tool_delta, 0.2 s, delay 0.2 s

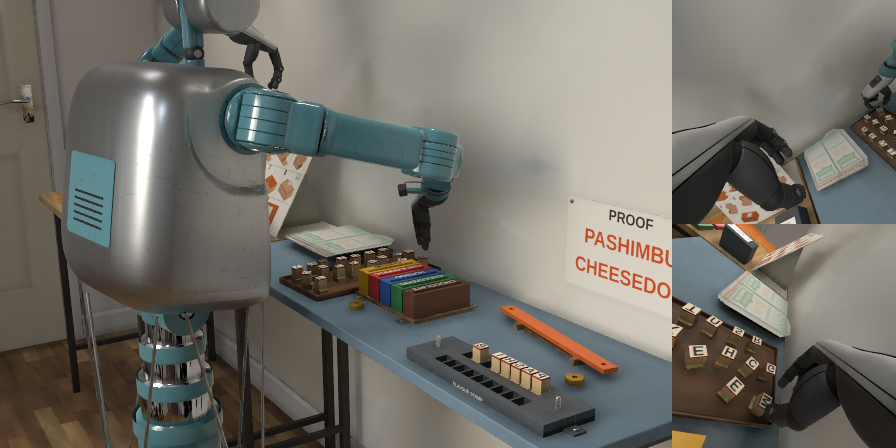R 184 513 1878, 1 100 -1, -15 1 99, 15, tips 15 25 124, 16 68 126, 7 43 73. L -172 160 2001, 0 100 0, -77 0 -64, 39, tips 15 -19 124, 24 -74 125, 6 -74 125. Base. Camera 589, -1 24 97, 100 3 0

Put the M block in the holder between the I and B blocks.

R503497500501501572501t500500500i500500500m500501501 L500500500500500500499t500500500i500501500m500500500 B500500500
